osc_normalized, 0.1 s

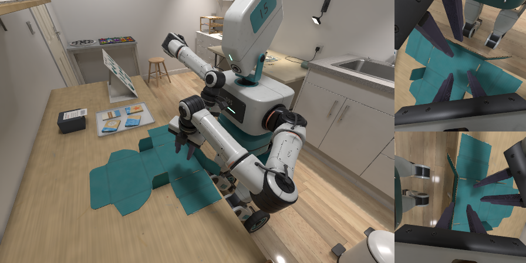R 325 17 909, 34 0 -94, 94 0 34, 39. L 399 70 894, 3 -28 -96, -56 79 -25, 43. Base. Camera 579 553 1404, -35 -71 -61, -89 45 0

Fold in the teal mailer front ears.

[-0.018, -0.117, 0.014, 0.013, 0.052, -0.067, 0.31, -0.065, 0.059, 0.035, 0.042, 0.039, 0.229, 0.26, 0.000, 0.000, 0.000]
